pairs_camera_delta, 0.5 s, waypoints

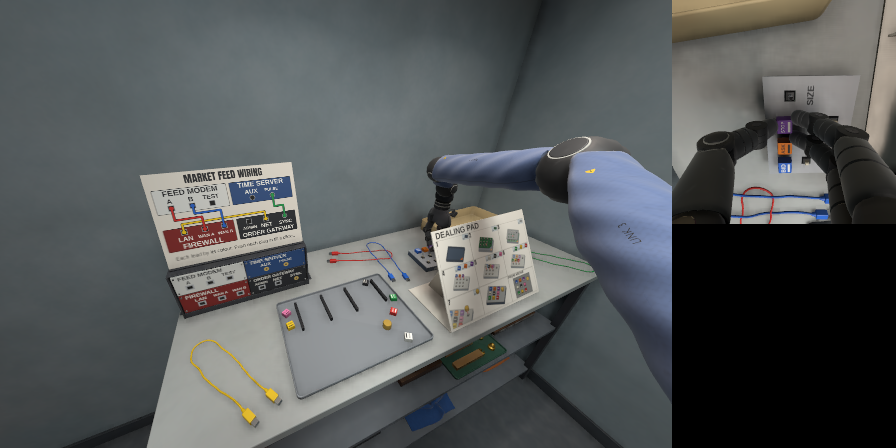R 426 92 989, -1 89 45, 23 44 -87, 15, tips 0 -19 176, 15 18 178, -15 18 178. Base. Camera 594, 0 -89 -46

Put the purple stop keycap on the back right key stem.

position x=+0 y=+0 z=+0 grip=+7 thumb thumb_x=+0 thumb_y=-4 thumb_z=+0 index index_x=+0 index_y=+4 index_z=+0 middle middle_x=+0 middle_y=+3 middle_z=+0 | base forward=+0 left=+0 turn_left=+0.0
